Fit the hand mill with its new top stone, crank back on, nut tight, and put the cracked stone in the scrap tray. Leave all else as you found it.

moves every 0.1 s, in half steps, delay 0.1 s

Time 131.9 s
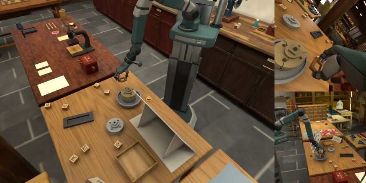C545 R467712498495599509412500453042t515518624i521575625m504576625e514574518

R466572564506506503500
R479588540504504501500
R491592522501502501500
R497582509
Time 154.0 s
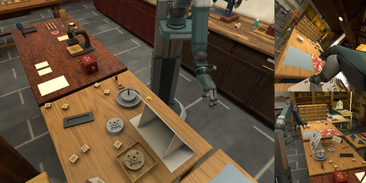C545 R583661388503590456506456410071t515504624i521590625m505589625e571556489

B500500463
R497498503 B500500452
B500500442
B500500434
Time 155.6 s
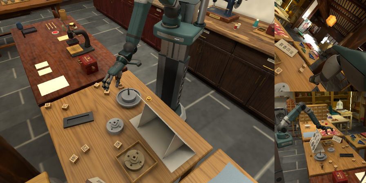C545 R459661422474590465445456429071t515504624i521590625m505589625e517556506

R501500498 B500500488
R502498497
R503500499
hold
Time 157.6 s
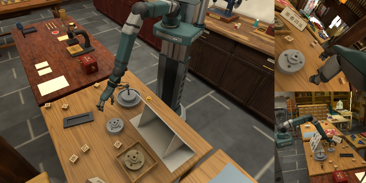C545 R449716426493599491435489425071t515504624i521590625m505589625e502595494

R510542483508496495500
R505520491504498498500
R502510497
hold
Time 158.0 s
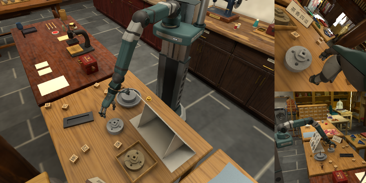C545 R451722424496600495436493423071t515504624i521590625m505589625e503601492

hold
hold
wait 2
R510502483501498498500t500504500i500498500m500499500
R522504467504494498500t500509500i500496500m500498500
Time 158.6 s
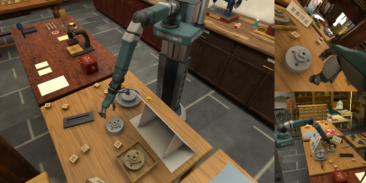C545 R451722423496600495437493423070t515505624i521589625m505589625e503602492

R536508449507490497500t500504500i500498500m500499500
R542510439508488495500t500499500m500499500
R536514445505490496500
R526518462504494498500
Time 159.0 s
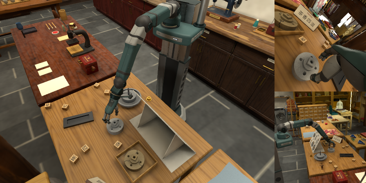C545 R459724412499600499443499418065t515508624i521587625m505588625e508608488

R514524480
R505528491
R502530497500500500500
R503528499
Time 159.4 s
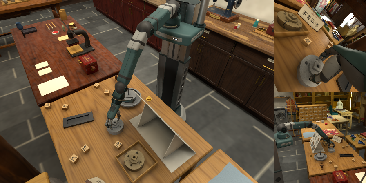C545 R461730409500600500444500417066t515507624i521587625m505588625e509616487

R502516501
hold
R500502500
hold
Rt500506500i500495500m499495500
hold
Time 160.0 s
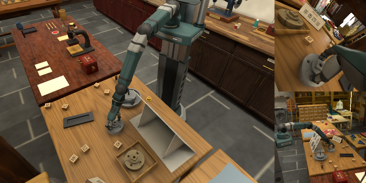C545 R461732409500600500444500417065t515507624i521587625m505587625e509618487

Rt500506500i500495500m500495500
Rt500505500i500495500m500495500
Ri500495500m500495500
Rt500504500i500495500m500496500
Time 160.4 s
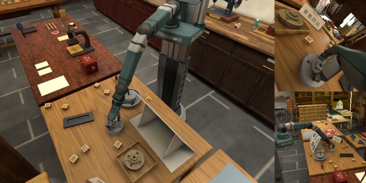C545 R461732409500600500444500417053t515513624i521582625m504581625e509618487

Rt500499500i500495500m500496500
Ri500495500m500496500
Ri500495500m500501500
Ri500495500m500501500
Ri500495500
Rt500501500i500499500
Rt501513499i500492499m500496500
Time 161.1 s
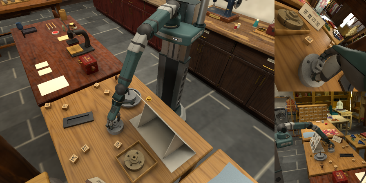C545 R461732409500600500444500417050t515513624i521578626m504578625e509618487

Rt502526495i500484496m500492498
Rt502534491i499477494m500489497
Rm501489497
R499498502t502534491i499477494m501488497
R497484501
R494466506
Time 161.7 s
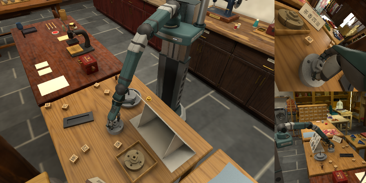C545 R461732409500600500444500417045t515516624i521576625m504577625e509617487

R481450524499504502500
R464442548499510502500
R455438571500514500500
R459438583500514500500
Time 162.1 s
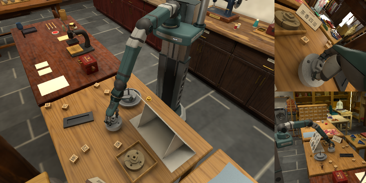C545 R456723416500600500440500420045t515516624i522576625m504577625e505604490

R485436587500510500500
R512434584501508498500
R534428579
R544430578503502499500
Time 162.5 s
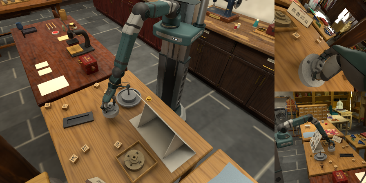C545 R455711433500600499434500425045t515516624i522576625m504577625e504583496

R549432577
R553440579500502500500
R557456584500504500500
R559474587
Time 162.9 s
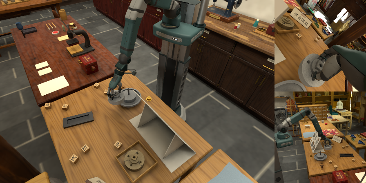C545 R465699449499600499433499425045t515516624i522576625m504577625e508566503

R558490589503504499500
R555500583
R543502564501502498500
R530500544501502498500
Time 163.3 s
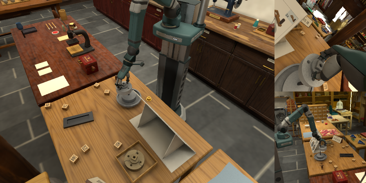C545 R477698467499600499432499427045t515516624i522576625m504577625e510560507

R515498525t504534491
R506498513
hold
hold
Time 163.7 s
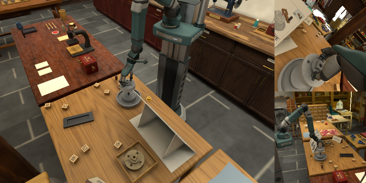C545 R480699471500600500431500428045t516516624i522576625m504576625e510560508

R502494501
R502494501500500500500
hold
hold
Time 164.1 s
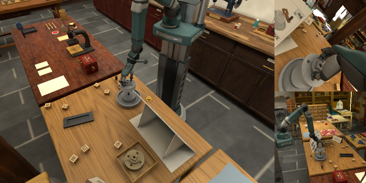C545 R480699471500600500431500428045t516516624i522576625m504576625e510560508

hold
R503504502503496499500
R505512503506494501500
R505518503504494500500
R502518501
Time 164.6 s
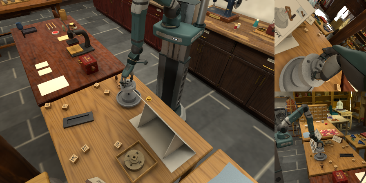C545 R481702472500600503433502425045t516516624i522576625m504576625e509562507

R500518500
R500516500
R500516500
R501518503
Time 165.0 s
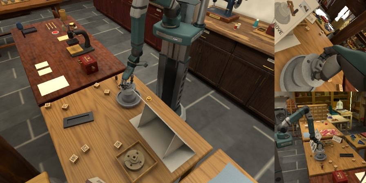C545 R481706472500600503434502425045t516516624i522576625m504576625e507566505

R501518503
R500518500
R500520500499500502500
R501526503
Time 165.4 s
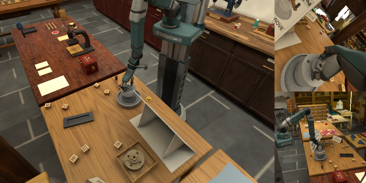C545 R481712472499600503434502425045t516516624i522576625m504576625e505571502

R501530503499500502500
R499528502497502501500
R501516503495510497500t501534490i499477495m500488497
R499502502491516495500
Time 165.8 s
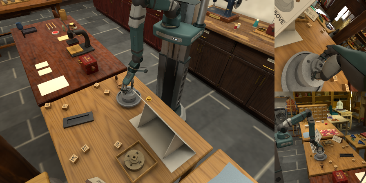C545 R481718472500600501432501427045t516516624i522576625m504576625e503578501

R499496502493512496500
R499498502
hold
hold
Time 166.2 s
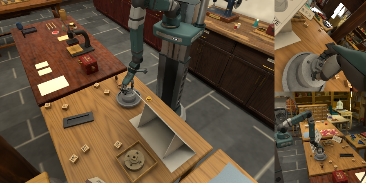C545 R481719472502600498428500431045t515516624i522576626m504576625e502578501

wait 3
R500502500t501518497i499488498m501494499
Rt500501500i500499500m500499500
Rt500498500i500502500m500502500
Rt500497500i500504500m500504500
Rt500491500i500510500m500511500
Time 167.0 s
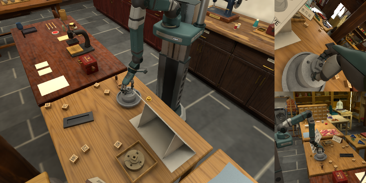C545 R481719472502600497428500431049t515513624i522577626m504578625e502578501

Rt500491500i500510500m500513500
Rt500495500i499506500m500512500
Rm500508500
R502488501t500502500i500499500
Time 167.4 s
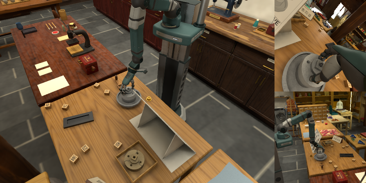C545 R481719472502600497428500431068t515505625i521587626m504590625e502578501

R502466501m501503500
R498450511495502504500m500496500
R495444532487504513500m500494500
R492458549482508522500m500494500
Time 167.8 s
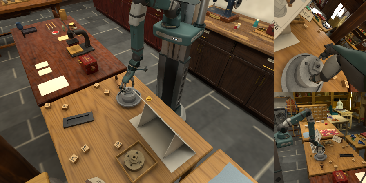C545 R480711473499600495427496431067t515507625i522586626m504591625e503571504

R490480559479510527500
R487500567478512529500
R484514577480516530500
R479530588486520524500
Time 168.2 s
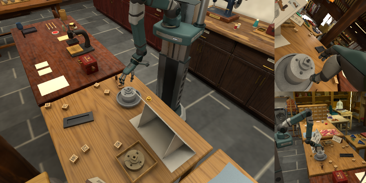C545 R477707485480596481425472439064t515507625i522586626m504587625e495580507

R477548596496522511500
R474562589507522497500
R475570576515520483500
R478562559515516479500
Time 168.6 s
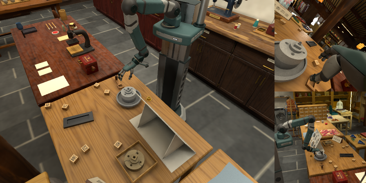C545 R472718503473595484419468451064t515507625i522586626m504587625e484593516

R483546544511512481500
R490528529508508486500
R495514516
hold
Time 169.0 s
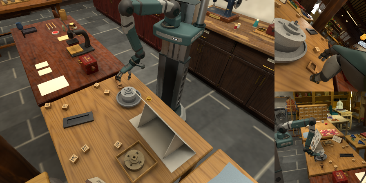C545 R470727511484598493412482456064t515507625i522586626m504587625e482595521

hold
R497500501
hold
hold
hold
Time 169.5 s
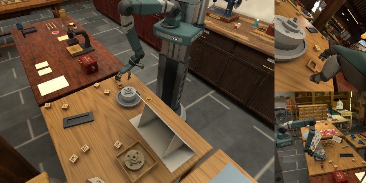C545 R470727512484598493412482456064t515507625i522586626m504587625e481595521

R490504497503500495500t500502500m500499500
R480510490506500490500t500509500i499496500m500497500
R469516486508500484500t500503500i499499500m500499500
R464520483510500480500t500510499i500494499m500496499
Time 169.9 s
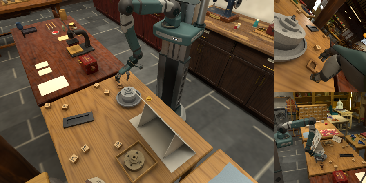C545 R466729510490599496411490456057t515513625i521584626m504585625e482593522

R469522486508500484500t500497500i500500499m500499500
R480524490506500490500i500501500
R489528496503500495500
R494528499m500501500
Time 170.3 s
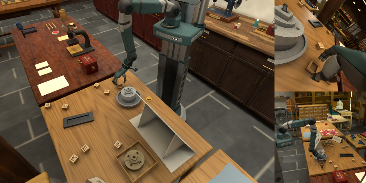C545 R462734508499600501411499455058t515510625i521584626m504584625e481594521

R498528499501500498500
R500526500
R500516500
hold
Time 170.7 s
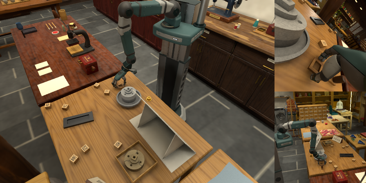C545 R462740508500600501411501455060t515510625i521584626m504584625e481599521

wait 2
Rt500512500i500489500m500488500
hold
Rt500511500i500488500m500488500
Rt500503499i500498499m500500499
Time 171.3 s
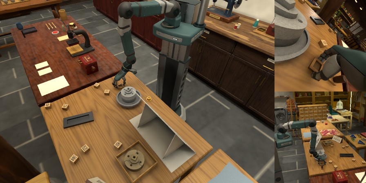C545 R462740508500600501411500455045t515517625i521576626m504576626e481599521

Rt501514497i500493498m500498499
Rt502525494i500487497m500495498
R500490500t502525494i500484497m500493498
R500472500t502526494i499481496m500490498
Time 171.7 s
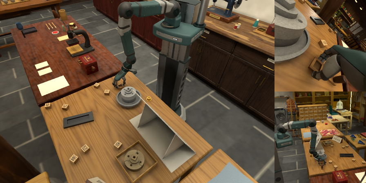C545 R462739508500600501411500455043t516519624i521576625m504576625e481598521

R500448500m500489498
R500424500
R504406493500498500500i500482496
R511398481502492501500
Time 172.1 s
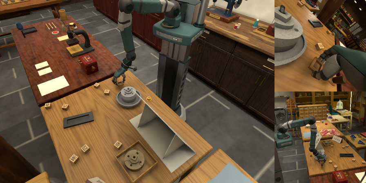C545 R462727508500600501411500455042t516518624i521575625m504575625e484583522

R523412458502484501500
R538440429503474502500
R549460408503468502500
R552468398503466502500
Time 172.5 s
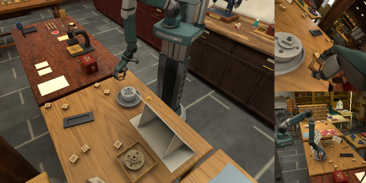C545 R467711498498600503418500443042t516518624i521575625m504575625e495569516

R555470398503466502500
R554472399503466502500
R545486417502472501500
R530508446500484500500
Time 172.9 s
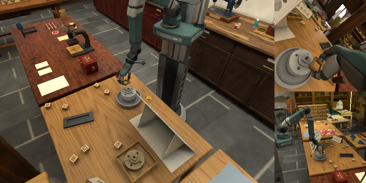C545 R478705478495600504434500425042t516518624i521575625m504575625e506565507

R518522471500492500500
R507516485
R504506493500498500500
R504502498
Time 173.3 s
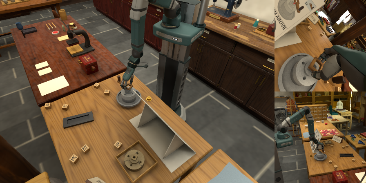C545 R480708472495600504438500421042t516518624i521575625m504575625e506568504

hold
hold
Rt501527493
hold
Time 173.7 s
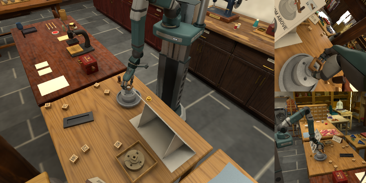C545 R481708472495600504439500421042t516518624i521575625m504575625e507568503

hold
hold
R496510502502498501500
R495520504
R496522502502498501500
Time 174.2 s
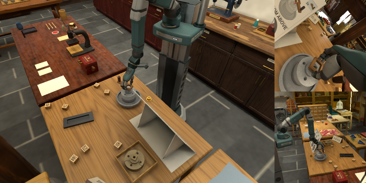C545 R481709472494600505439501421042t515518624i521575625m504575626e506570503

R497518501
R500514500
R502514501
R500514500
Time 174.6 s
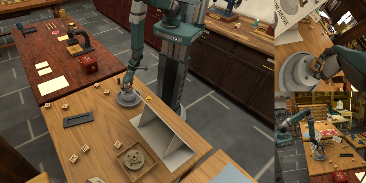C545 R480713472494600506440501420042t515518624i521575625m504575626e504573502

R500512500
R500508500
hold
hold
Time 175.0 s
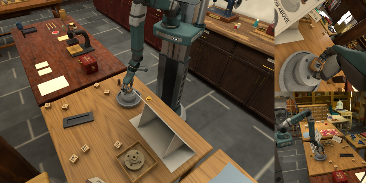C545 R480715472494600505440501420042t515518624i521575625m504575626e504575501

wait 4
Rt501514498i499491499m500495499
Rt501500500i500499500m500499500
Rt500498500i500502500m500502500
Rt500496500i500504500m500504500
